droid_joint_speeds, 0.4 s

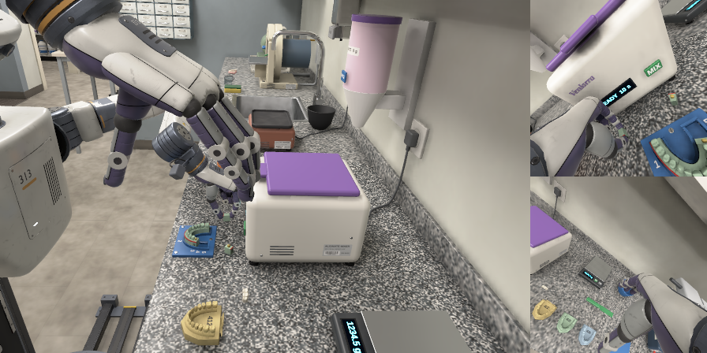R joints 132 59 -76 87 -88 108 -151, 474 -364 375, 0 0 -100, 100 0 0, 96, tips 15 -12 123, 21 106 124, 4 106 125, -13 107 122, -28 104 102. L joints 101 40 -98 128 54 -85 92, 499 101 27, 9 0 -100, -100 -2 -9, 4, tips 15 -32 124, 16 -59 125, 7 -44 69, -9 -40 60, -21 -40 55. Torso joints 592. Camera 527 -660 529, 7 89 -46, 100 -6 5

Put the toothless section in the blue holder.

[0.00, 0.00, 0.00, 0.00, 0.00, 0.00, 0.00, 0.00, 0.000, 0.000, 0.000, 0.000, 0.000, 0.000, 0.000, 0.000, 0.000, 0.000, 0.000, 0.000, 0.000, 0.000, 0.000, 0.08, 0.00, 0.09, -0.03, 0.16, -0.06, -0.06, 1.00, 0.000, 0.000, 0.000, 0.000, 0.000, 0.000, 0.000, 0.000, -0.007, 0.000, -0.002, -0.004, -0.001, -0.003, -0.006, 0.000]
